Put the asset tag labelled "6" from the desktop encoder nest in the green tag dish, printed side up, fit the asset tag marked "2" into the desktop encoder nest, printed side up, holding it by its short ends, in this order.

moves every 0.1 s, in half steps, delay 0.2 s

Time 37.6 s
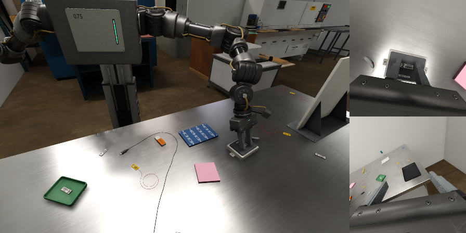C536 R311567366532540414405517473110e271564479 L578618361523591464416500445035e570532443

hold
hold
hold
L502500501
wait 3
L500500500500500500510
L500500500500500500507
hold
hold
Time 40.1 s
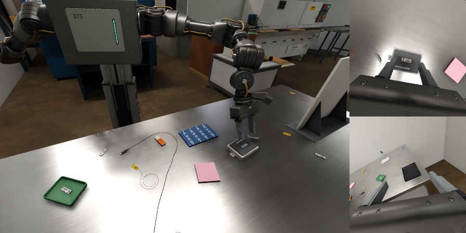C536 R311567366532540414405517473110e271564479 L577606364523590464416500445060e572528447

hold
hold
hold
hold
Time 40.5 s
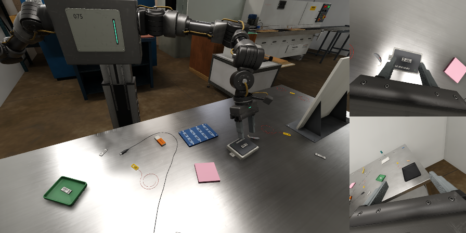C536 R311567366532540414405517473110e271564479 L577606364523591464416500445060e572528447

hold
hold
hold
hold
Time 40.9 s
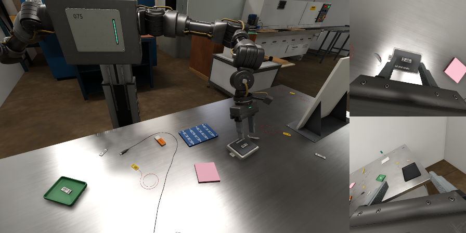C536 R311567366532540414405517473110e271564479 L577606364523591464416500445060e572528447

done
